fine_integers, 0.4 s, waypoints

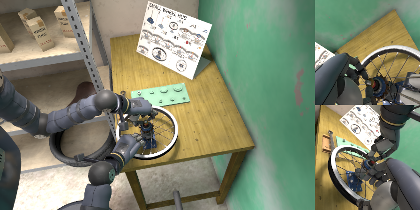R 404 165 115, 18 29 -94, 50 80 34, 40, tips 15 20 124, 21 75 125, 4 74 126, -12 75 122, -27 77 109. L 475 268 125, 5 7 -100, -97 -25 -7, 8, tips 18 -30 107, 18 -62 109, 7 -45 63, -10 -43 56, -22 -42 51. Base. Camera 475 -289 897, 6 63 -77, 98 -17 -6
40400,16477,11523,8342,28871,5074,3984,1483,1959,12400,2090,7461,12528,393,7425,12554,-1240,7503,12151,-2713,7693,10905,47533,26769,12550,-24161,18660,108,835,1809,-3005,10665,1847,-6199,10879,671,-4482,6257,-1013,-4277,5616,-2222,-4209,5082,0,0,0

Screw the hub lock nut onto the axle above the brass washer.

40374,16464,11507,8431,28794,5039,4033,1487,1868,12434,2087,7483,12522,396,7403,12520,-1231,7441,12147,-2707,7712,10904,47542,26737,12547,-24181,18694,38,1346,1709,-2705,10665,1748,-6749,10787,671,-4338,7175,-1009,-3940,6104,-2129,-3907,5629,23,6,-4
